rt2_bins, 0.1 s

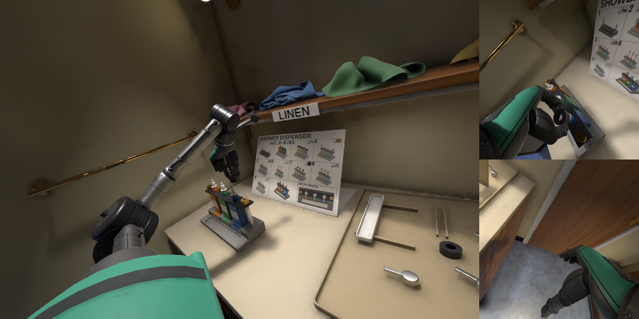R 448 -217 94, 0 0 -100, 100 1 0, 96, tips 15 -12 123, 21 106 124, 4 106 125, -13 107 122, -28 104 102. L 337 644 224, 1 -2 -100, 10 -99 2, 27, tips 15 -27 124, 23 -68 125, 6 -69 125, -10 -43 56, -22 -42 51. Base. Head 67 9. Camera 176 86 438, 32 91 -27, 88 -39 -27

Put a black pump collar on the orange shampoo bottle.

0 128 128 128 128 128 128 0 128 128 128 128 128 128 128 128 128 128 128 128 128 128 128 122 148 125 128 128 147 223 128 128 128 128 128 128 128 128 128 128 128 128 128 128 128 128 128 128 128 128
